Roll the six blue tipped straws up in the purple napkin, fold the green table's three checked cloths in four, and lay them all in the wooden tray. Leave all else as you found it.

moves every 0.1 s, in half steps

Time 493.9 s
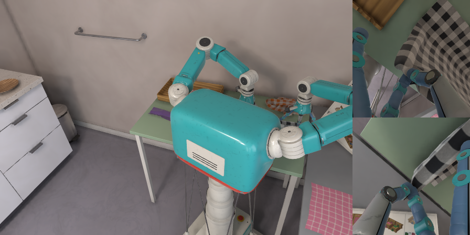C539 R632725501501600500543500590000t500494625i583500619m500500626r424500622e665659438 L573728529500600500542500591000t500501622i575500622m500493623r425500622e527653581

R486524472 L485526473
R486526472e503504487 L485526473e519506492
R486526472 L485526473e519502489
R488526473 L485526473e520508490
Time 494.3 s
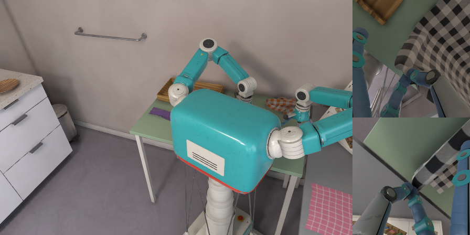C539 R629731496501600500543500590000t500494625i583500619m500500626r424500622e665660436 L571734523500600500542500591000t500501622i575500622m500493623r425500622e531654579

R488528473 L487528475
R490528477 L489532479
R492528481 L489530484
R492526484 L491526485
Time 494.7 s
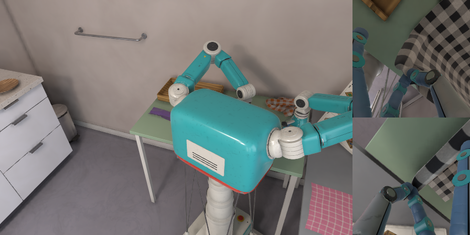C539 R627738492501600500543500590000t500494625i583500619m500500626r424500622e666663434 L569740519500600500542500591000t500501622i575500622m500493623r425500622e535658577

R493520487 L491520488
R495514491 L493514492
R496506495 L495506496
hold
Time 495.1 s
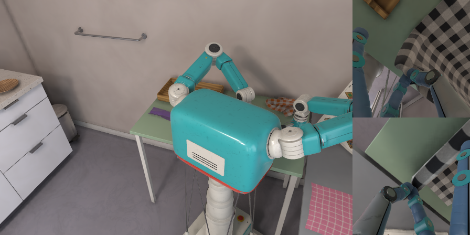C539 R627741491501600500543500590000t500494625i583500619m500500626r424500622e667665434 L568743518500600500542500591000t500501622i575500622m500493623r425500622e537660576

hold
L497498498
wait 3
R500498503497500500500 L500498503499498502500
R504498508496500502500 L504498508496498502500
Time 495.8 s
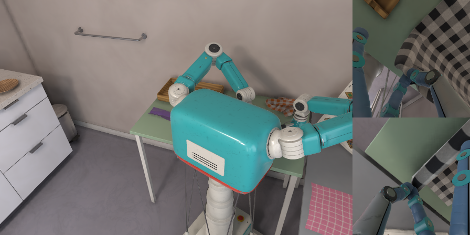C539 R627741491501600499543501590000t500494625i583500619m500500626r424500622e667665435 L569743518499600499542501591000t500501622i575500622m500493623r425500622e537660577

R508498516495500504500 L506498515493500502500
R510498523492500504500 L508498519493502502500
R512498527491498505500 L511498521492500504500
R514498528491498505500 L514500524491500505500
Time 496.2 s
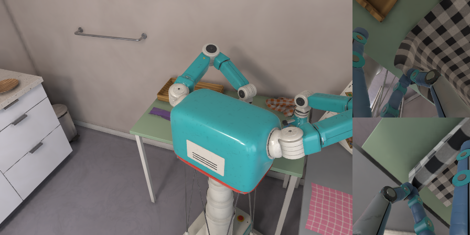C539 R630741497497600493542508590000t500494625i583500619m500500626r424500622e667666439 L571743523497600493542507591000t500501622i575500622m500493623r425500622e533663580

R515502529491500505500t500536467 L513502525491500505500
R515504529492500504500 L513504525492500504500
R515506529492500504500m500452445 L513506525490500503500
R515508529490500503500 L513508525490500503500e490518510
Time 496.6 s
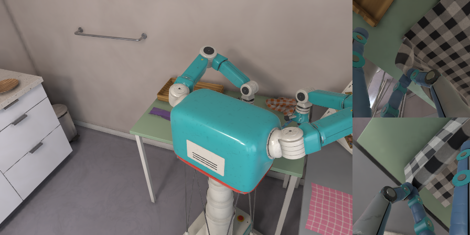C539 R633742503493599486542515590000t500494625i583500619m500501626r424500622e666669446 L575745528494599486542515590000t500501622i575500622m500493623r425500622e530667584

R512510530490500503500 L512510527491500505500e490516510
R514510528492500504500 L512510527492500504500
R515510529492500504500 L512510524492500504500
R515510529490500503500 L512510524490500503500
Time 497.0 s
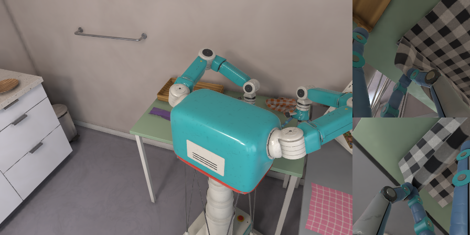C539 R637745510490597479541523588000t500494625i583500619m500501626r424500622e664672453 L578748534490597479541523588000t500501622i575500622m500493623r425500622e528671586

R515514527490500503500e486512537 L512514524489500504500
R513516525490500503500 L512514524491500505500
R513516523491500505500 L511516521492500504500
R511520521491500505500 L510520520490500503500
